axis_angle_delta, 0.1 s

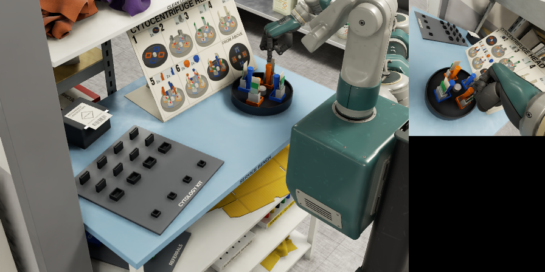R 567 -452 125, 5 24 -97, 59 78 22, 0, tips 21 44 81, 17 52 126, 6 43 75, -10 40 66, -23 39 60. Base. Camera -343 834 1113, 52 -56 -64, -74 -68 0

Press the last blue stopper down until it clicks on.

position: 0.8 1.5 1.2; rotation: 0.94 0.15 0.31 0.1; thumb: 0.0 0.0 0.0; index: 0.0 -0.3 -0.1; middle: 0.0 0.0 0.0; ring: 0.0 -0.1 0.0; little: 0.0 0.0 0.0
base: 0.0 0.0 0.0
